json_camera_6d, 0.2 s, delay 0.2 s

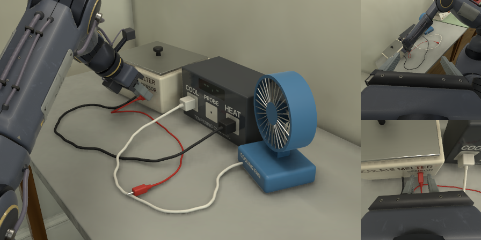R -97 -69 1150, 52 45 73, 68 31 -67, 32. L -494 -252 829, 90 38 19, -17 73 -66, 110. Camera 1347, -4 -89 -46
{"right": {"position": [-0.097, -0.069, 1.150], "rotation": [0.525, -0.839, 0.143, 0.677, 0.310, -0.668], "gripper": 0.032}, "left": {"position": [-0.494, -0.252, 0.829], "rotation": [0.393, -0.566, -0.725, -0.169, 0.730, -0.662], "gripper": 0.110}}

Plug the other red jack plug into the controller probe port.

{"right": {"position": [-0.116, -0.091, 1.099], "rotation": [0.588, -0.805, 0.072, 0.571, 0.351, -0.742], "gripper": 0.032}, "left": {"position": [-0.494, -0.252, 0.828], "rotation": [0.393, -0.565, -0.725, -0.169, 0.731, -0.661], "gripper": 0.110}}
